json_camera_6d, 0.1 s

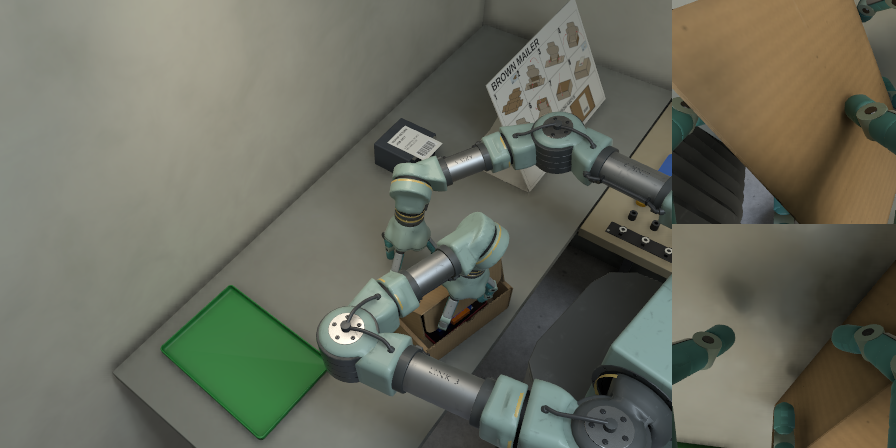R 150 96 1405, 1 73 69, 56 56 -61, 81, tips 0 -49 146, 42 24 146, -42 24 146. L 230 147 1268, -3 51 86, -57 -71 40, 98, tips 0 58 147, 49 -29 147, -49 -28 147. Base. Camera 1208, -8 -63 -77
{"right": {"position": [0.150, 0.096, 1.405], "rotation": [0.828, -0.392, 0.401, 0.560, 0.563, -0.608], "gripper": 0.081, "thumb": [0.000, -0.049, 0.146], "index": [0.042, 0.024, 0.146], "middle": [-0.042, 0.024, 0.146]}, "left": {"position": [0.230, 0.147, 1.268], "rotation": [-0.818, 0.485, -0.310, -0.575, -0.714, 0.400], "gripper": 0.098, "thumb": [0.000, 0.058, 0.147], "index": [0.049, -0.029, 0.147], "middle": [-0.049, -0.028, 0.147]}, "base": [0.000, 0.000, 0.000]}

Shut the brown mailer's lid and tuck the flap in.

{"right": {"position": [0.150, 0.095, 1.405], "rotation": [0.828, -0.392, 0.400, 0.560, 0.563, -0.608], "gripper": 0.081, "thumb": [0.000, -0.049, 0.146], "index": [0.042, 0.024, 0.147], "middle": [-0.041, 0.024, 0.146]}, "left": {"position": [0.232, 0.155, 1.273], "rotation": [-0.823, 0.478, -0.307, -0.568, -0.712, 0.413], "gripper": 0.096, "thumb": [0.000, 0.056, 0.147], "index": [0.048, -0.026, 0.147], "middle": [-0.049, -0.029, 0.147]}, "base": [0.000, 0.000, 0.000]}
